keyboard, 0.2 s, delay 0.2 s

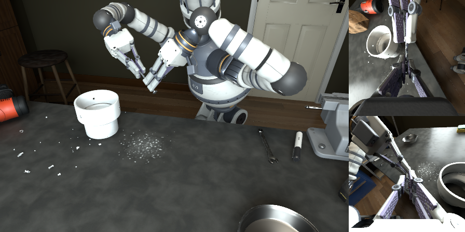R -112 294 728, 56 50 -66, -83 26 -50, 8. L -68 319 682, -61 79 8, 56 36 75, 5. Camera 460, 0 54 84, 100 0 0

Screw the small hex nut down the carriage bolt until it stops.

R> i2 e1 l2 z12 L> x5
